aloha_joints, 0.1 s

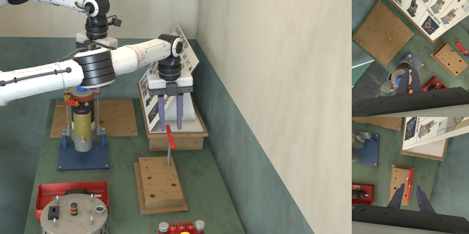R joints 104 25 -112 54 -74 82 -39, 630 -253 179, 7 -4 -100, 90 -42 8, 39. L joints 113 2 -105 68 -63 87 88, 493 -21 247, -1 1 -100, 44 -90 -1, 9. Torso joints 360. Base. Camera -68 -1226 846, 52 71 -47, 82 -56 7
[1.973, 0.037, -1.827, 1.183, -1.106, 1.526, 1.531, 0.07, 1.811, 0.434, -1.958, 0.935, -1.291, 1.428, -0.682, 0.31, 0.360, 0.000, 0.000, 0.000]

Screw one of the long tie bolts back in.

[1.936, 0.049, -1.767, 1.189, -1.164, 1.553, 1.043, 0.00, 1.810, 0.434, -1.958, 0.933, -1.291, 1.428, -0.684, 0.31, 0.360, 0.000, 0.000, 0.000]
